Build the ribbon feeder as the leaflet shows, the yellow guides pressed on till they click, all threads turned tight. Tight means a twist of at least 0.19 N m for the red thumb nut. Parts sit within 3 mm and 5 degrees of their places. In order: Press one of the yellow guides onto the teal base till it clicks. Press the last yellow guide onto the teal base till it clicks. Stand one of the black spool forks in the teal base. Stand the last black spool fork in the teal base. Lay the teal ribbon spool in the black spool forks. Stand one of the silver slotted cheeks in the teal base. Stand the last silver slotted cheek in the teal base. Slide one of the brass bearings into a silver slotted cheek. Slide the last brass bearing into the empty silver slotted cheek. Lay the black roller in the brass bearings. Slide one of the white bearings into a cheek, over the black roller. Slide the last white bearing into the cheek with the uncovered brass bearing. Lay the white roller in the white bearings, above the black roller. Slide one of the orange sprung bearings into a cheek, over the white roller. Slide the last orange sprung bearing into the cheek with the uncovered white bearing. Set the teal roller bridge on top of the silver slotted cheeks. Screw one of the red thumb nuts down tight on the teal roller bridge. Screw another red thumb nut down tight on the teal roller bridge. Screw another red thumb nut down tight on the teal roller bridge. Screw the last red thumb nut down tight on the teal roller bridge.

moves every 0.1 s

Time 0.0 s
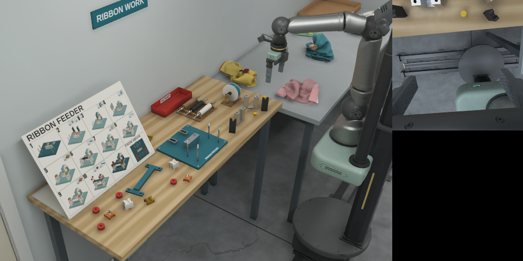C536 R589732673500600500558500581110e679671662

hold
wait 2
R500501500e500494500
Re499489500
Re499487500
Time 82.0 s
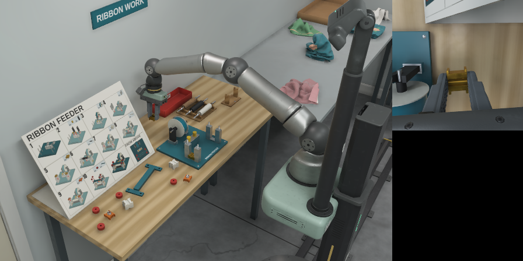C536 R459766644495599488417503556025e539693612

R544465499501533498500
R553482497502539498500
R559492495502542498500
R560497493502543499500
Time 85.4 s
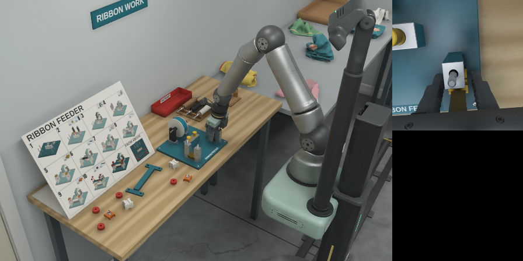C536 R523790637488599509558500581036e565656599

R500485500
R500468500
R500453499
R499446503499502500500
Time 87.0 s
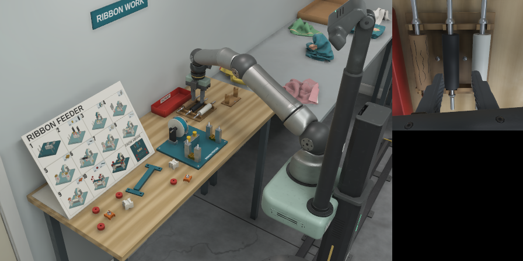C536 R506781700500600499584500446036e549695623

R496513513501509500500
R498505504501503500500
hold
hold
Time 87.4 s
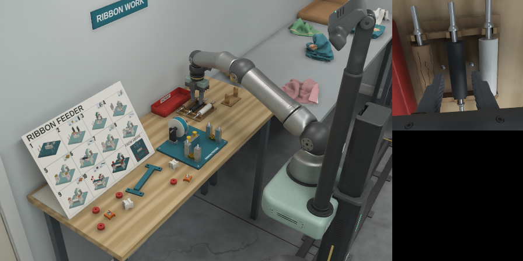C536 R505784702500600500581500441036e548701626

R500508501
R500517501
R500521500
R500518499
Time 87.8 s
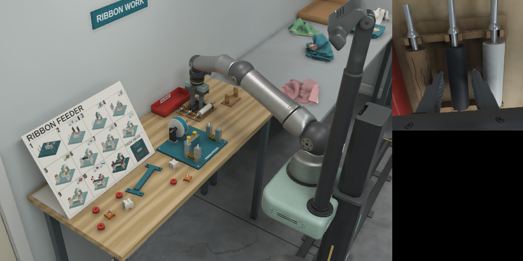C536 R505791702500600500581500442036e547704627

R501511500
hold
R500500500
R500500500500500500495
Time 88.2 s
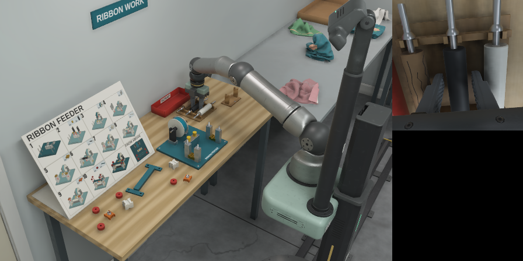C536 R505793702500600500581500442035e547705627

R500500500
R500499500500500500487
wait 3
R500500500500500500492
hold
hold
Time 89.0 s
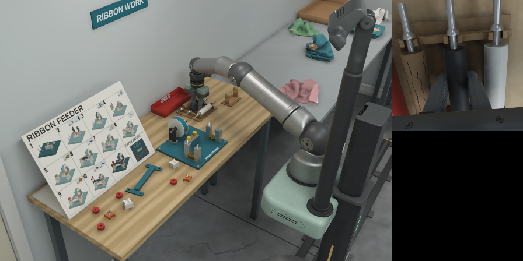C536 R505793702500600500581500442025e547705627

R500486500
R500471499
R501457494
R502451485
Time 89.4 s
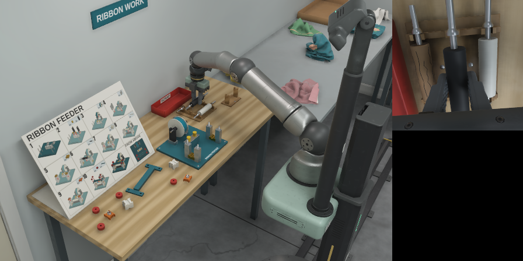C536 R505781701500600500581500442025e548698625

R503457468
R504470453
R505485445e500454456
R506495442e502461457
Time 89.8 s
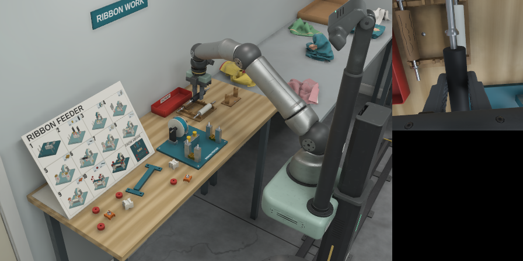C536 R506767682500600500581501442025e549676609

R505500441
R506500441
R506500441
R506499441
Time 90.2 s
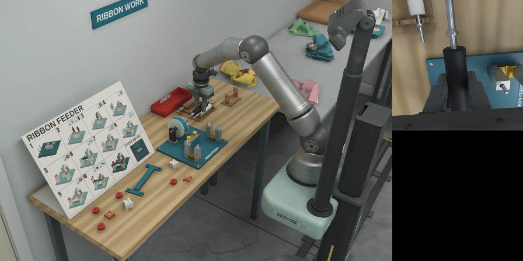C536 R508768656500600500581500442025e552662592

R506499441
R505500441
R505504443
R505509449
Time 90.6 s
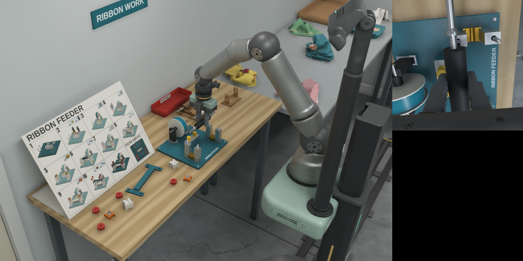C536 R510768629500600500581500442025e558653577

R503517468
R501522488
R500515497
R500504500
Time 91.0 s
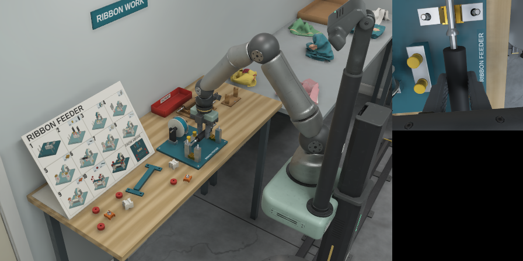C536 R511776621500600500581500442025e556653575

hold
hold
R500502500
R500504500
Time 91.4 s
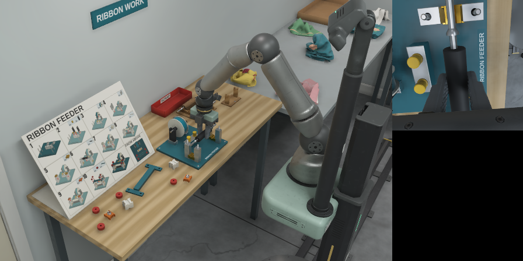C536 R511776621500600500581500442025e556654575

R499506500
R500508500
R500514500
R500520501
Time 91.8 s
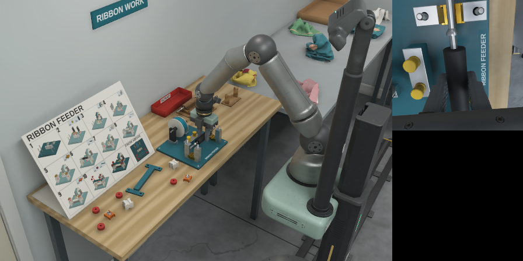C536 R511781621500600500581500442025e554655576

R500524500
R500522500
R500515500
R500508500
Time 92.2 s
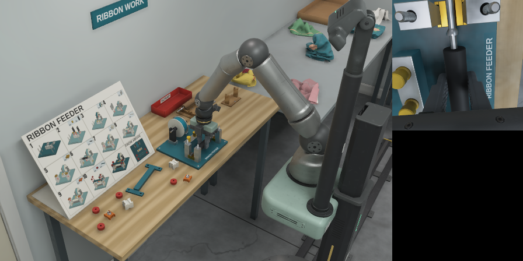C536 R511790621500600500581500442025e549660579

R500503500
hold
hold
R500500500500500500511
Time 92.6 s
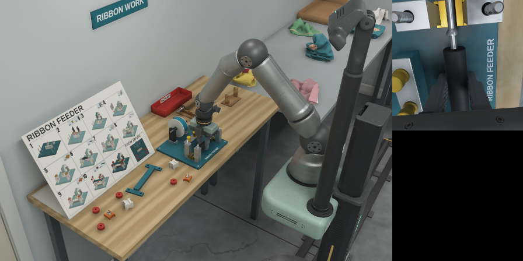C536 R511791621500600500581500442030e548660580

hold
hold
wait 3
R500486500
R499470499500499500500
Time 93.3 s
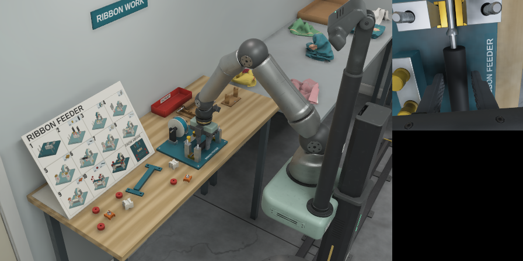C536 R511788621500600500581500442036e550659579

R495456493500494500500
R488450486500487500500
R478460473500475500500
R469476461500464500500
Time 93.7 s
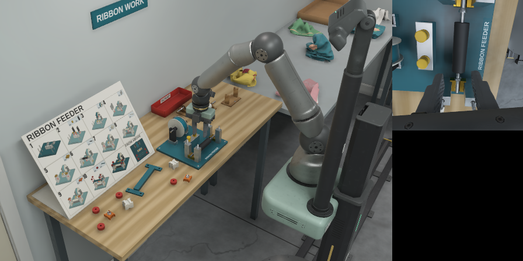C536 R507770616499600500589501455036e559651572

R463489456500458499500
R462497455500457499500
R462501454500457500500
R463501454500458500500
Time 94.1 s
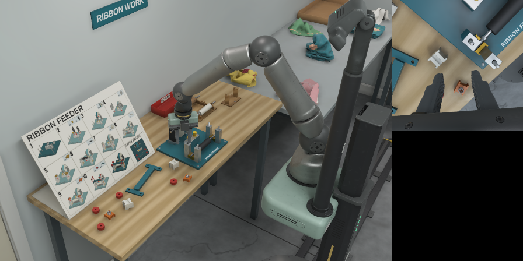C536 R488766594501600500597499526036e555653568

R462500454499458500500
R462500455499457500503
R463500456500457501500
R463500455500458501500
